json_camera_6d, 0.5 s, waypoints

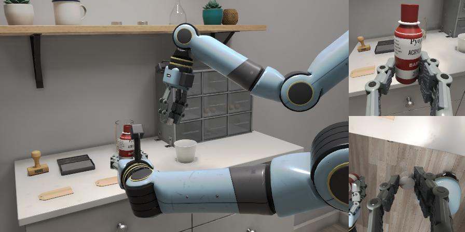R -15 10 879, -21 96 18, 76 5 65, 23. L -119 103 763, -31 -14 94, 95 3 32, 31. Camera 413, -3 -97 -23
{"right": {"position": [-0.015, 0.010, 0.879], "rotation": [-0.616, -0.276, 0.738, 0.758, 0.048, 0.651], "gripper": 0.023}, "left": {"position": [-0.119, 0.103, 0.763], "rotation": [0.069, -0.990, -0.126, 0.947, 0.025, 0.320], "gripper": 0.031}}

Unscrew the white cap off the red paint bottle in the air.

{"right": {"position": [0.055, 0.037, 0.980], "rotation": [-0.363, -0.294, 0.884, 0.916, 0.062, 0.396], "gripper": 0.000}, "left": {"position": [-0.152, 0.075, 0.755], "rotation": [-0.012, -0.978, -0.210, 0.903, -0.100, 0.417], "gripper": 0.000}}
